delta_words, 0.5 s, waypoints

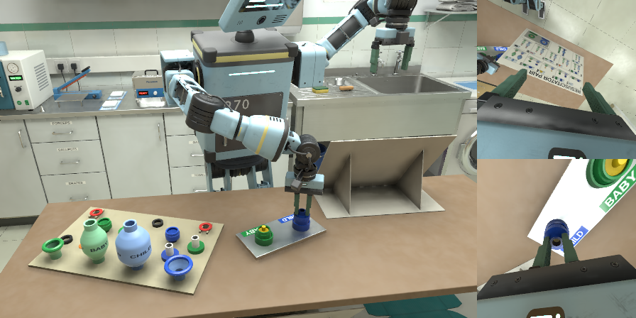R 191 625 922, 0 100 -1, -97 0 23, 22. L 486 236 1162, 0 100 0, 95 0 30, 110. Base. Camera 700, 0 43 90, 100 1 0

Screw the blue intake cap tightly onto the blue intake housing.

R down 20 cw 67 tipright 1 close 22 L right 2 near 2 tipaway 0 B500500500
